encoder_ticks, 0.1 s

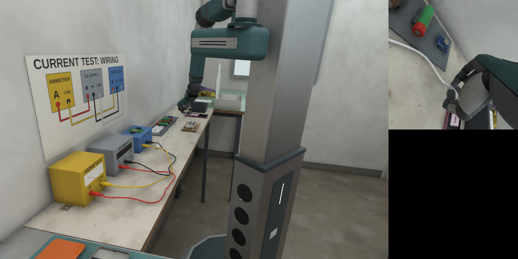R joints 18 87 82 -34 -41, 615 -189 29, 11 -45 -89, 97 24 0, 2, tips 18 34 107, 18 57 108, 7 45 62. Torso joints 916. Base. Camera -465 681 412, 71 -62 -33, -65 -76 4
2250,3034,2982,1666,1581,2,18,34,107,18,57,108,7,45,62,916,0,0,2048

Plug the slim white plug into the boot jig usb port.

2256,3077,2926,1675,1576,0,19,41,103,20,51,105,7,45,62,916,0,0,2048
